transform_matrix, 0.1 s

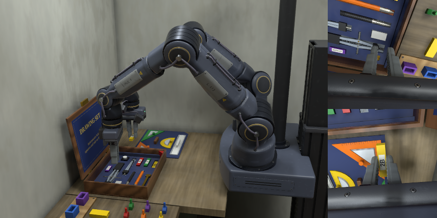R 548 -64 81, 0 0 -100, 100 0 0, 13. L 517 236 121, 0 0 -100, -16 99 0, 16. Base. Camera 92 1321 695, 21 -92 -33, -98 -22 -3
right matrix: 0.002 1.000 -0.001 0.548 1.000 -0.002 0.000 -0.064 0.000 -0.001 -1.000 0.081; gripper: 0.013
left matrix: -0.988 -0.155 -0.003 0.517 -0.155 0.988 0.000 0.236 0.003 0.001 -1.000 0.121; gripper: 0.016
base: 0.000 0.000 0.000

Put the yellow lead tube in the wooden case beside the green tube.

right matrix: 0.002 1.000 -0.004 0.503 1.000 -0.002 0.002 -0.023 0.002 -0.004 -1.000 0.082; gripper: 0.008
left matrix: -0.988 -0.155 -0.002 0.517 -0.155 0.988 0.000 0.236 0.002 0.001 -1.000 0.121
